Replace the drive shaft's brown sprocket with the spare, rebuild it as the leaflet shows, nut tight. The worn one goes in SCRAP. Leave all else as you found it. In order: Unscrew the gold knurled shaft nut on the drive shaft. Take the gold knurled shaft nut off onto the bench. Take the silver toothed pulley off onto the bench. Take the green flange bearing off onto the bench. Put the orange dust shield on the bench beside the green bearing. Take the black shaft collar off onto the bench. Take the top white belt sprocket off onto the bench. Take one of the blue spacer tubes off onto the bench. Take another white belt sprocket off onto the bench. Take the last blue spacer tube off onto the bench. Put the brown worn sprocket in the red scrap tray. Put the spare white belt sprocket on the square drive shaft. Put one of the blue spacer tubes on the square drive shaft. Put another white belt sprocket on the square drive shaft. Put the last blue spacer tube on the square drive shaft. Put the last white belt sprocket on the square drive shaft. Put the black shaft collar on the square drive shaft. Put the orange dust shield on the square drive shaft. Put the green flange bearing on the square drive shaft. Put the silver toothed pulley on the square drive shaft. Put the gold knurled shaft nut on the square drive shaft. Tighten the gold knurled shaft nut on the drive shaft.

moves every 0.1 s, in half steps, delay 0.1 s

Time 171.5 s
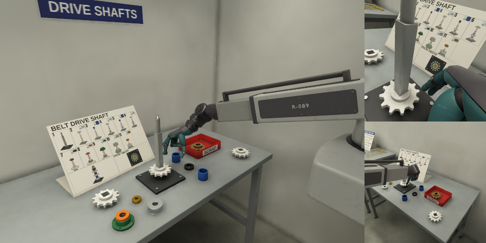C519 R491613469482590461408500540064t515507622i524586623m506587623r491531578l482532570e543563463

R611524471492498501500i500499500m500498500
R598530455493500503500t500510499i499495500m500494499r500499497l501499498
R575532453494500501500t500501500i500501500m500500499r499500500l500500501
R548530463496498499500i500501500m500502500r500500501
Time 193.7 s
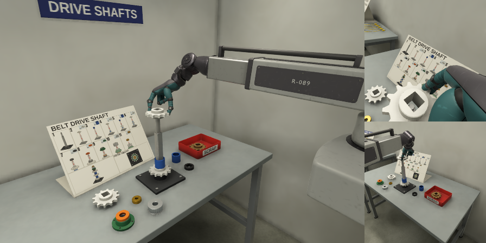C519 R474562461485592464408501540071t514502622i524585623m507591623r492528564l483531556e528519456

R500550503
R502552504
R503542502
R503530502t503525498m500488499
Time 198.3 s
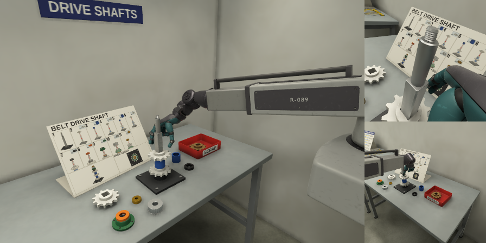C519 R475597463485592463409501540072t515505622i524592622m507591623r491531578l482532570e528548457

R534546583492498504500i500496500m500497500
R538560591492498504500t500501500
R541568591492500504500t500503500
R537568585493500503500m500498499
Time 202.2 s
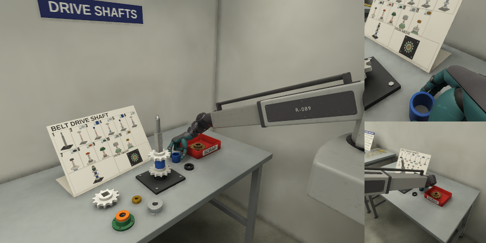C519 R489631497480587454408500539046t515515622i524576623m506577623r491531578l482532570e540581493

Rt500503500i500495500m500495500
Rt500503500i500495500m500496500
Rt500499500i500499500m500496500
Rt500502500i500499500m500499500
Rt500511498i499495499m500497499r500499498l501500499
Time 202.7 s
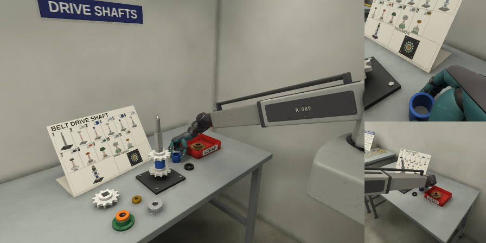C519 R489631497480587454408500539041t515516622i524572623m506572623r491531578l482532570e540581493

Rt501520495i499491498m500493497r500499496l501499496
Rt502525494i499488498m499489497l502499496
R502488501t502523494r500499496l502499496
R502468501t502523494i498488498m499488497r500499496l502500496
R500440500r500499496l501499496
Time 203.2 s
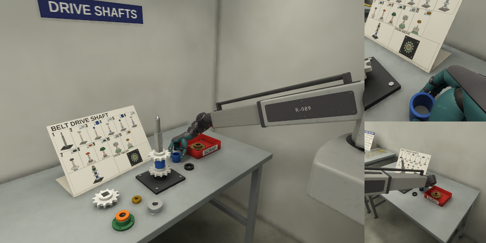C519 R489631497480587454408500539037t515519622i524571623m506571623r492530575l483531566e540581493

R498412499r500499496l501499496
R496390492m500489497r500499496l501499496
R493382485
R490380476r500499496
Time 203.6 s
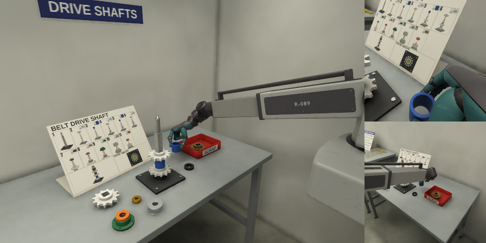C519 R489613496480587455408500540037t515518622i523570623m506571623r492529570l484530561e540565492

R488380469497500500500
R485384462r500500496l500501499
R481388457
R478392448
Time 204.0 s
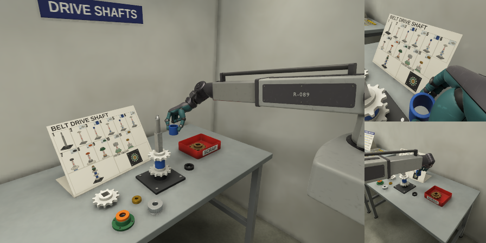C519 R486588489480587454408500540037t515518622i523570623m506571623r492528567l484530558e539543485

R476396441m500489496r500500497l500501499
R474402433
R470408428
R468422424
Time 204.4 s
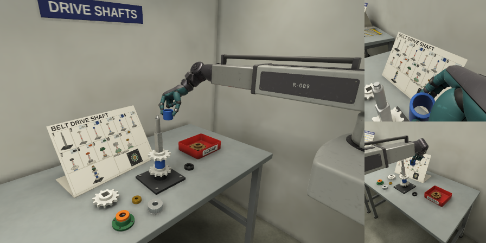C519 R481565476481587454408500540037t515518622i523570623m506571623r492529565l483531556e535524473

R470440422
R473468434499500502500
R482498456
R491514479
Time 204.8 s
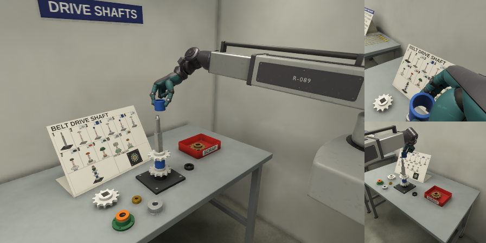C519 R475552460481587454408500540037t515518622i523570623m506571623r492529565l483531556e530513459

R497510493
hold
hold
hold
hold
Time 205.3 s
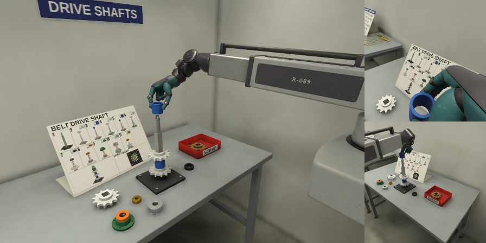C519 R473554457480586454408500540037t515518622i523570623m506571623r492529565l483531556e529515456

hold
R502500504
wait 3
R499510502
R499522502
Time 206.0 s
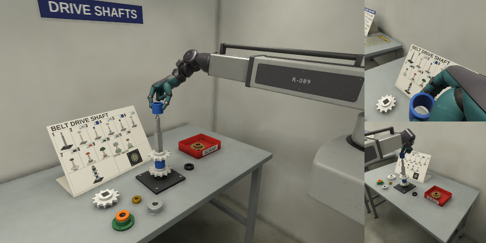C519 R473554457480586454408500540037t515518622i523570623m506571623r492529565l483531556e529515457

R499530502
R500532503
R503540502
R503546502
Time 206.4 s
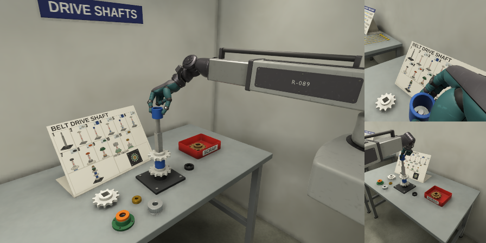C519 R473560457480586454408500540037t515518622i523570623m506571623r492529565l483531556e529520457

R500552503
R500550503
R502542501
R502530501
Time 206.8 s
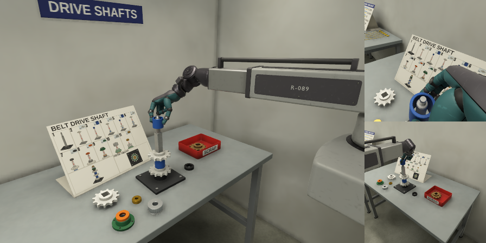C519 R473571457480586454408500540037t515518622i523570623m506571623r492529565l483531556e529529457

R502524501
R500518503
R502512504
hold
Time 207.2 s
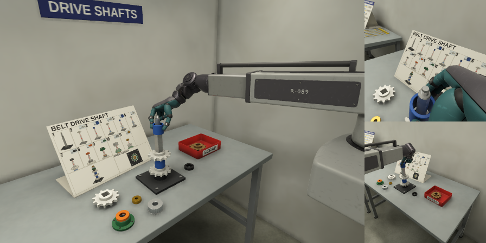C519 R473577457480586454408500540037t515518622i523570623m506571623r492529565l483531556e529534457

R502500501
hold
hold
hold
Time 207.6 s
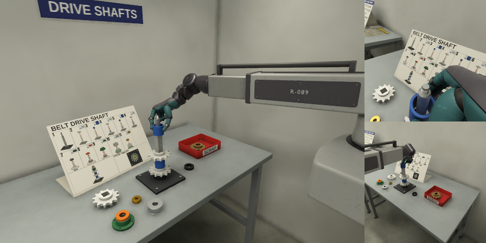C519 R473577457480586454408500540037t515518622i523570623m506571623r492529565l483531556e529535457

R502516501
R502536501
R502556501
R502566504
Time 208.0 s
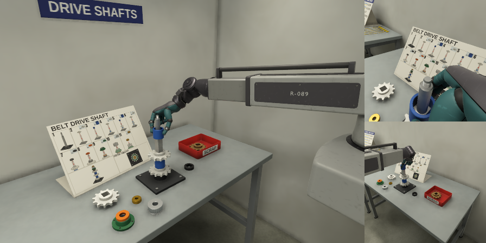C519 R473583457480586454408500540037t515518622i523570623m506571623r492529565l483531556e529538456

R502562504
R503548502
R502534501
R502524501
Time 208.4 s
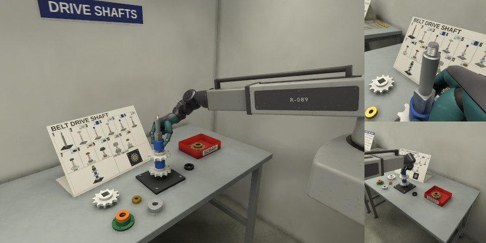C519 R473595457480586454408500540037t515518622i523570623m506571623r492529565l483531556e529548457

R503512502
R503504502
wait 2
Rt500512497i500494499m500494498
Rt500499500i500499500m500499500r500501500
R502500501i500501500m500501500r500501500
Rt500499500r500499500
Ri499501500m500501500r500499500
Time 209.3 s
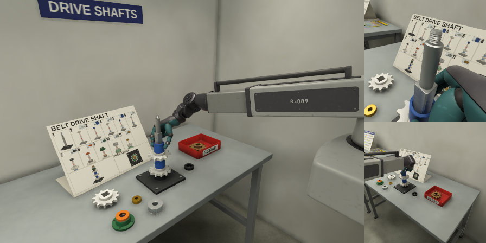C519 R473597457480586454408500540041t515516622i524573623m506573623r492529565l483531556e529551457

Rt500499500m500501500
Rt500495500i500505500m500505500
Rt500492500i500512500m500511500r499501505l499500502
Ri500513500m500511500r499501506l499500507
Rt499497500i500508500m500507500r500500506l499500511
Rr500502508l500501508
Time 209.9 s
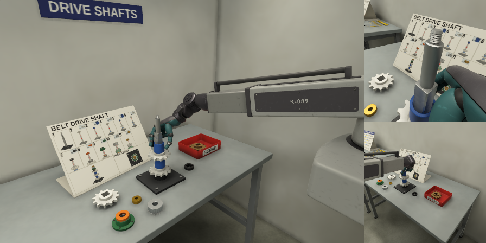C519 R473597457480586454408500540058t516510622i523583623m506583623r492529569l483531559e529551457

Rt500501500i501499500r500502505
Rr499502504l500501502
Rl500501504
Rr500501502
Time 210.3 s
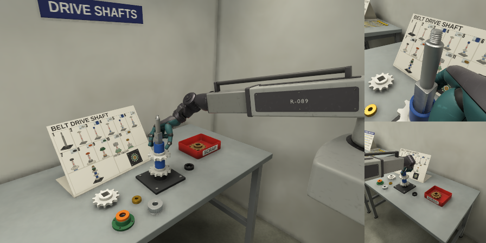C519 R473597457480586454408500540060t515510622i524585623m506585623r491531577l482532568e529551457

Rl500500502
Rl500500501
R500488503t500496500i500504500m500504500l500500501
R500468503t500492500i500508499m500508500
R502444501t500490500i500510498m500510500l500500501
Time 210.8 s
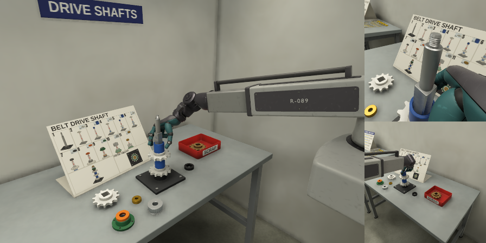C519 R473594457480586454408500540067t515507622i524588623m506588623r492532578l482532570e529549457

R502422501t500489500i500510498m500511500
R497402498t500489500i500510497m500511500
R487388494501500498500t500490500i500509498m500510500
R473394483
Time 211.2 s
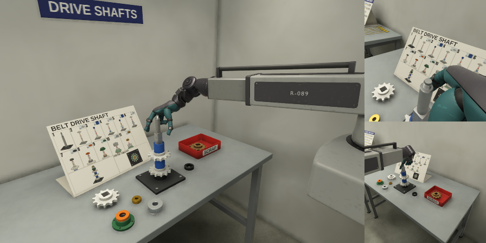C519 R472574456481587455408500540093t515493622i524601620m506602623r492532578l482532570e528532455

R455414470503500500500
R438450456506500499500
R423490446507500497500
R415526440506498499500
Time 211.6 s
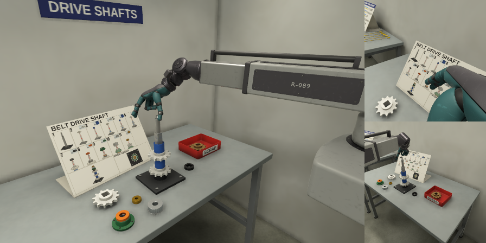C519 R462563449482589457408500540093t515490622i524603619m506605623r492532578l482532570e520521450

R415554440506500499500
R422576444506500499500
R428588449506500499500
R436596455506500499500
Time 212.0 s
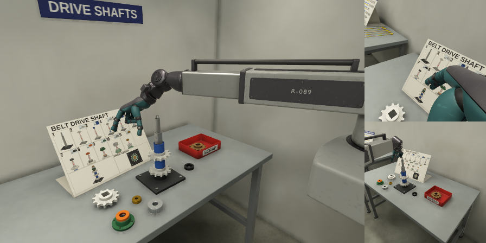C519 R444575436484591461408500539093t515490622i524604619m506605623r492532578l482532570e503529439

R443602459506500499500
R451608465
R458614470503500500500
R467616474503500500500
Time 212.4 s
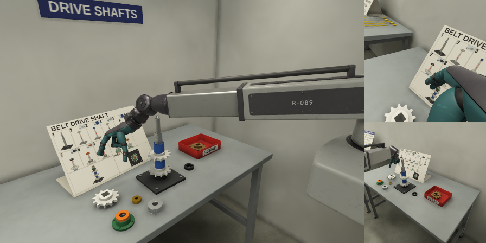C519 R432597427485592464408500539093t515490622i524604619m506605623r492532578l482532570e491546430

R477612484503502500500
R487596491
R495572497
R500542500
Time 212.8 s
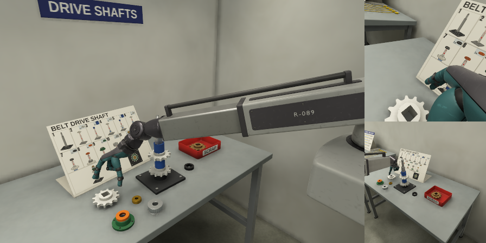C519 R427619424485593465408500539093t515490622i524604619m506605623r492532578l482532570e484566426

R502516501
R502504501
hold
hold
R500514503
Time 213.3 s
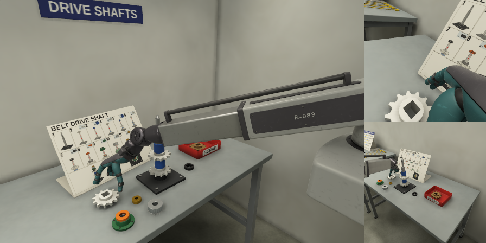C519 R427623424485593465408500540093t515490622i524604619m506605623r492532578l482532570e484571426

R499528502
R499536502
R499534502
R500532503
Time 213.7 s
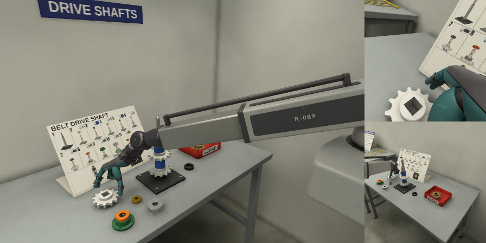C519 R427628424485593465408500540093t515490622i524604619m506605623r492532578l482532570e484575426

R502524501
R502512501
R502504501
hold
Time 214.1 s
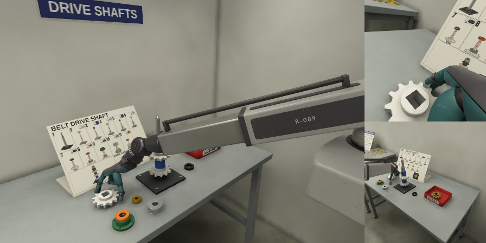C519 R427633424485593465408500540093t515490622i524604619m506605623r492532578l482532570e484580426

hold
Rt500502500i500498501m500498500
Rt500505500i500496502m500495500
hold
Rt500504500i500496502m500496500
Rt500504500i500495501m500496500
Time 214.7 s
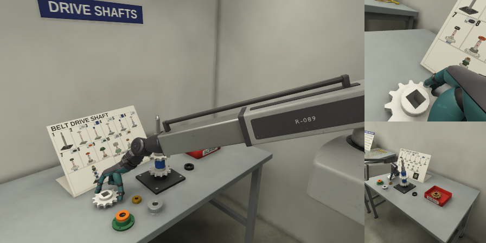C519 R427633424485593465408500540091t515494622i524600620m506601623r492532578l482532570e484580426

Rt500504500m500496500
Rt500504500i500497501m500496500
Rt500504500i500498501m500496500
Rt500504500i500495501m500496500
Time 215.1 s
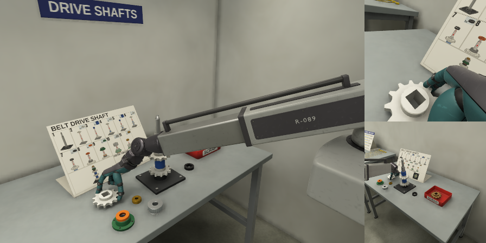C519 R427633424485593465408500540082t515499622i524595621m506597623r492532578l482532570e484580426

Rt500504500i500497501m500495500
Rt500504500i500496501m500501500
Rt500499500i500495501m500501500
Ri500493501
